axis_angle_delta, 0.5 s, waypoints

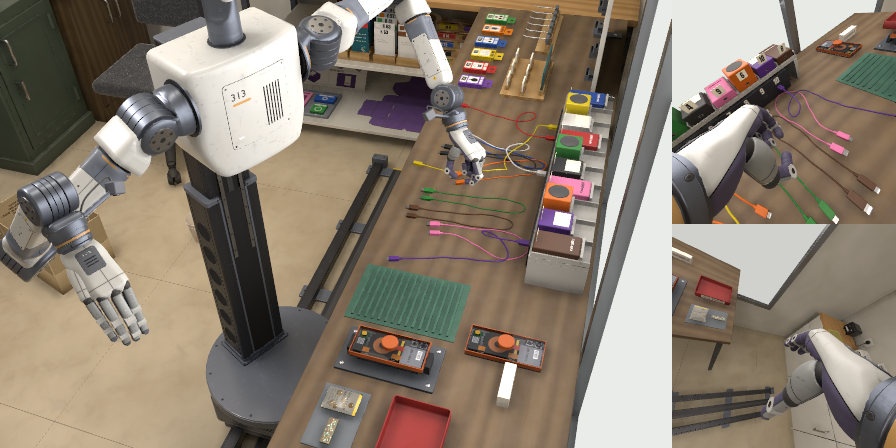R 360 -479 371, 0 0 -100, 100 0 0, 96, tips 15 -12 123, 21 106 124, 4 106 125, -13 107 122, -28 104 102. L 326 452 91, 4 -33 -94, -100 -10 -1, 12, tips 17 -28 107, 17 -67 108, 6 -43 74, -10 -40 66, -21 -39 60. Base. Camera 1218 -695 1237, -58 47 -66, 67 74 -6

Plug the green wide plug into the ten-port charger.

right position: 0.0 0.0 0.0; rotation: -0.97 -0.09 0.24 0.1
left position: -0.8 -0.4 -0.3; rotation: -0.08 -0.04 -1.00 5.5; gripper: 1.3; thumb: 0.0 0.0 0.0; index: 0.0 0.0 -0.1; middle: 0.0 0.0 0.0; ring: 0.0 0.0 0.0; little: 0.0 0.0 0.0
